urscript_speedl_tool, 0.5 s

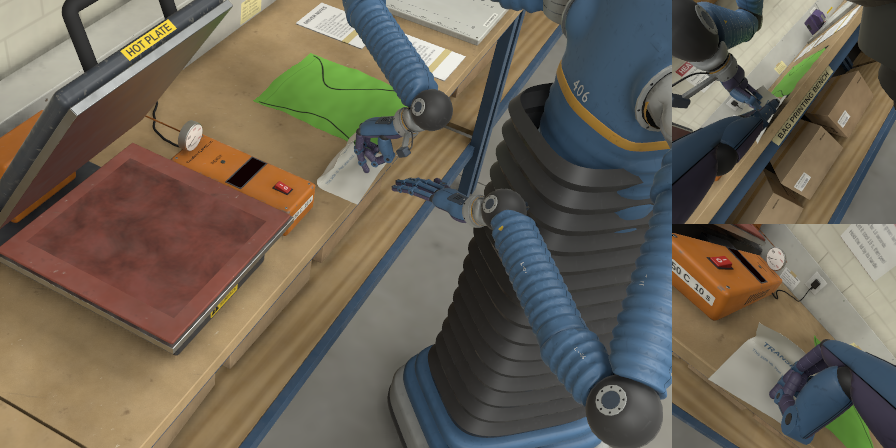R 206 1259 1558, -6 100 4, -86 -7 51, 0, tips 22 47 90, 15 42 142, 7 34 80, -9 31 71. L 359 1296 1413, -18 96 20, 64 27 -72, 31, tips 62 -120 84, 27 -161 111, 4 -172 117, -18 -163 112. Camera 2157, 7 68 73, 99 -11 0

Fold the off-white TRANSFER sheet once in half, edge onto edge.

speedl(in_tool([-0.001, 0.002, -0.021, 0.00, 0.00, 0.00]), a=5) # right
rq_move(255) # right
set_thumb([0.000, 0.000, 0.000]) # right
set_index([0.000, 0.000, 0.000]) # right
set_middle([0.000, 0.000, 0.000]) # right
set_ring([0.000, 0.000, 0.000]) # right
speedl(in_tool([0.002, -0.037, 0.040, 0.06, -0.04, -0.15]), a=5) # left
rq_move(187) # left
set_thumb([0.000, 0.000, 0.000]) # left
set_index([0.000, 0.000, 0.000]) # left
set_middle([0.000, 0.000, 0.000]) # left
set_ring([0.000, 0.000, 0.000]) # left
